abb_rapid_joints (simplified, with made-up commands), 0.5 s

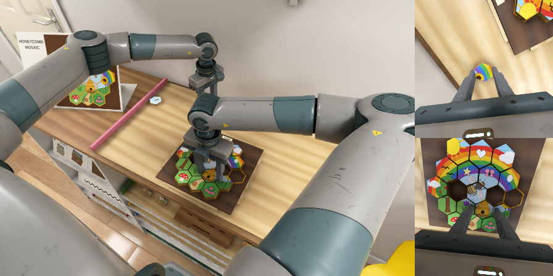R joints 91 20 -104 120 -97 78 -79, 459 -27 39, 0 0 -100, 0 -100 0, 56. L joints 85 20 -96 68 -92 81 -62, 734 133 28, 0 0 -100, -94 35 0, 45. Torso joints 726. Base. Camera 120 -238 674, 55 35 -76, 49 -87 -4
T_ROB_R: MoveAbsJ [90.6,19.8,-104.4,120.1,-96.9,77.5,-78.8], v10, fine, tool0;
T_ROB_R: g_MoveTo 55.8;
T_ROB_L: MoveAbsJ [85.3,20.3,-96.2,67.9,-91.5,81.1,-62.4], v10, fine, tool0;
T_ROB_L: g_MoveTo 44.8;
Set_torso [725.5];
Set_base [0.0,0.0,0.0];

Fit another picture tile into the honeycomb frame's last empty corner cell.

T_ROB_R: MoveAbsJ [92.3,23.1,-103.5,122.7,-95.2,78.3,-79.3], v50, fine, tool0;
T_ROB_L: MoveAbsJ [87.3,20.6,-95.6,72.8,-90.7,83.1,-50.1], v60, fine, tool0;
T_ROB_L: g_MoveTo 34.8;
Set_base [0.1,0.0,0.0];
